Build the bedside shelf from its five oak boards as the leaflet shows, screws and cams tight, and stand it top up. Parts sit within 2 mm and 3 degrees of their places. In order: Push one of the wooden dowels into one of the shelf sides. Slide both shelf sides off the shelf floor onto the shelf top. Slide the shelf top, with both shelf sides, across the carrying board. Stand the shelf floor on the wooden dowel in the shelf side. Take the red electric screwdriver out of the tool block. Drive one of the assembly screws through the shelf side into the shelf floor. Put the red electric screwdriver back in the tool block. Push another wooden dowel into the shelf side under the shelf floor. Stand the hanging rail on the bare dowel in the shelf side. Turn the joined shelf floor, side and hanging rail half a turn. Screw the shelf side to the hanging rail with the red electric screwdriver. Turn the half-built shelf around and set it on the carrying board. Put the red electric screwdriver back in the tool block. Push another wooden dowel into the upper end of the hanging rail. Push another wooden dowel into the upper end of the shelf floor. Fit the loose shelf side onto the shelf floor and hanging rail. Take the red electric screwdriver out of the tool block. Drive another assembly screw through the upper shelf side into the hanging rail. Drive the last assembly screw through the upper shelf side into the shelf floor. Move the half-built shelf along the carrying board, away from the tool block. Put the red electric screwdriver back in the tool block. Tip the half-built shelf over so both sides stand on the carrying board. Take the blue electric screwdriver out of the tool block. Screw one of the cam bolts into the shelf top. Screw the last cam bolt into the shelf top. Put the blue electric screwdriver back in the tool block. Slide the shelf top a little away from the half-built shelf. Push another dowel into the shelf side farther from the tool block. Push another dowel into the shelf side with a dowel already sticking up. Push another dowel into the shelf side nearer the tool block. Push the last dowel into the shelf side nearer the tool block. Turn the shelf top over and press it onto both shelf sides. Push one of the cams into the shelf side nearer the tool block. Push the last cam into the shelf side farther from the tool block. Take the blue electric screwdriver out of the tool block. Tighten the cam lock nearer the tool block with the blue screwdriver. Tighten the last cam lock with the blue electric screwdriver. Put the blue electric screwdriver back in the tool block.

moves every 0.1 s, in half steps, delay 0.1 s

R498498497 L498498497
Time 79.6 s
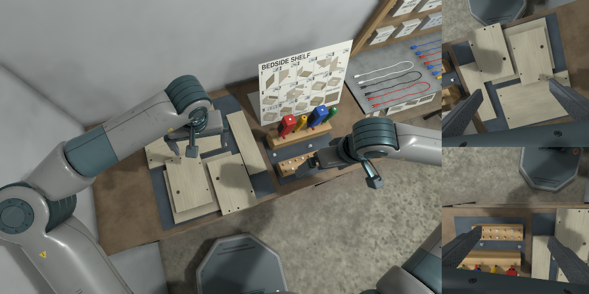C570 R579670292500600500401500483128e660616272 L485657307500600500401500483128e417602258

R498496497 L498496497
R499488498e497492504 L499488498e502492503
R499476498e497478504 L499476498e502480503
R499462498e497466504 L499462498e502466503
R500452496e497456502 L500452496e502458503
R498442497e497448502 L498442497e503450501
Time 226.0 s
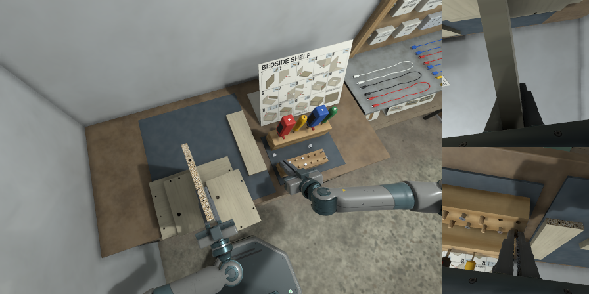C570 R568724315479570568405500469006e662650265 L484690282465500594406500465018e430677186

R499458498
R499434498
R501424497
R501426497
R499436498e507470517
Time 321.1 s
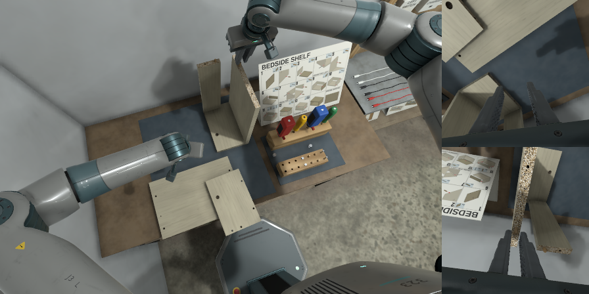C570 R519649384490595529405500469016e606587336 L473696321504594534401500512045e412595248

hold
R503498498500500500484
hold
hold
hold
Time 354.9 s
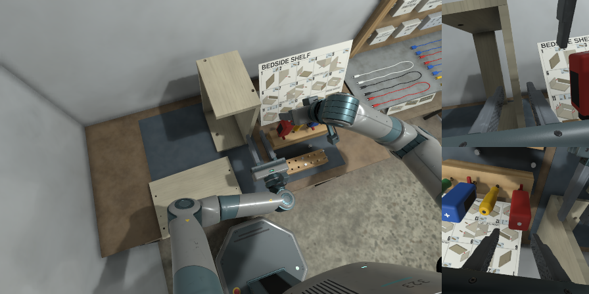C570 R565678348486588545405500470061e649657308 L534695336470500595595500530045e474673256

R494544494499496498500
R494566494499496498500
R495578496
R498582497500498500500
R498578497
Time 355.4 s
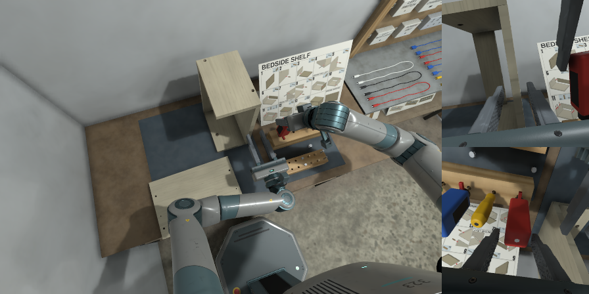C570 R564690347485589544405500468061e651661304 L534695336470500595595500530045e474673256

R498566497
R498554497
R498534497
hold
hold
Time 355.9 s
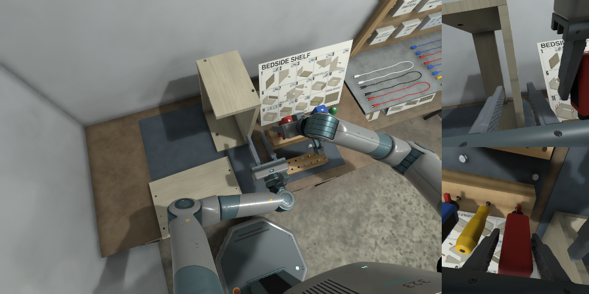C570 R564703347485588544405500468061e653666298 L534695336470500595595500530045e474673256

hold
R498498497500500500460
R498498497500500500460
R499498498500500500460
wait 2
R498498497500500500460
R497498495500500500490 L497498499
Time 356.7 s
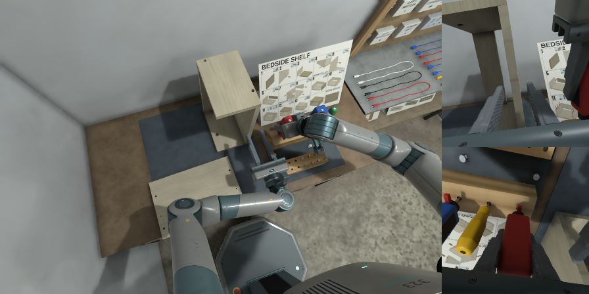C570 R564703348485588544405500468042e653666298 L534695336470500595595500530045e474673256

R497498495500500500490 L492498518
R497498495500500500490 L484498541
L477496566
L473496582
L469496591499500498500
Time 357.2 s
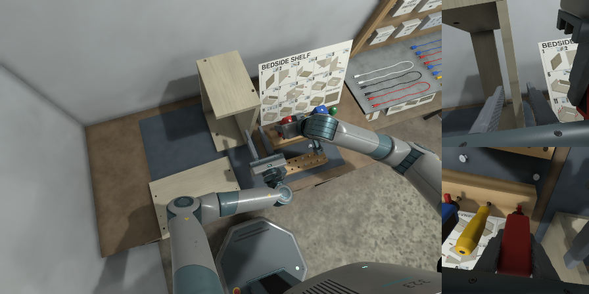C570 R564703347486588545405501468042e653666298 L531695344470500595595500530045e473670259

L470496593e500468537
L472496585
L476496576
L478498563
L483498551
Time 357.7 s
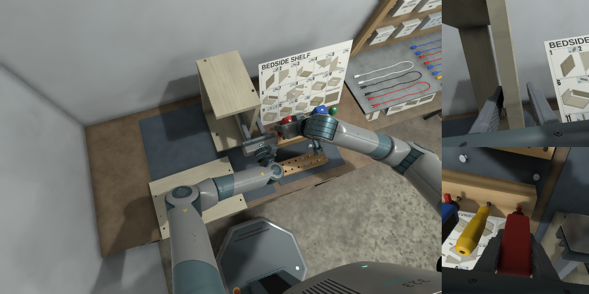C570 R564703347486588545405501468042e653666298 L525694363470500595595499530045e474664265

L487498530
hold
hold
hold
L499496498500500500460
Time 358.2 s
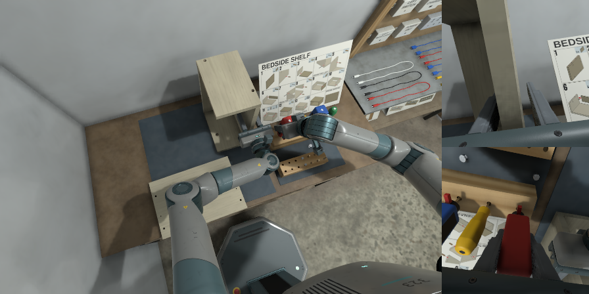C570 R564703347486588545405501468042e653666298 L523694369470500595595499530045e474663266

L499496498500500500460
L499496498500500500474
hold
hold
hold
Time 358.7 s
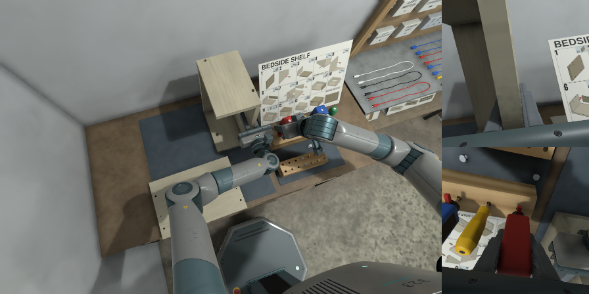C570 R564703347486588545405501468042e653666298 L523694369469501595595500531018e474663266

R498474497e501486513
R498448497
R498416497
R498402497
R498406497
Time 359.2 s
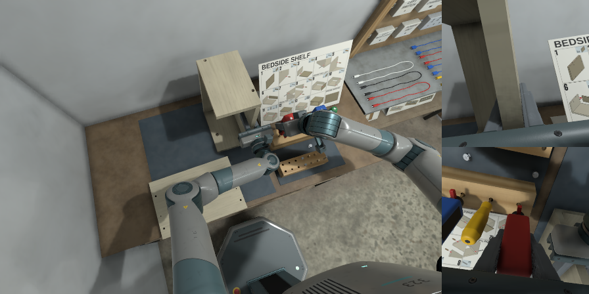C570 R564694347486589544405501468042e651662302 L523694369469501595595500531018e475663266

R498416497
R501430497500496500500
R505438493500492500500e508456535 L501498497
R514458480498476497500e542442529
R524474466496460493500e566442516
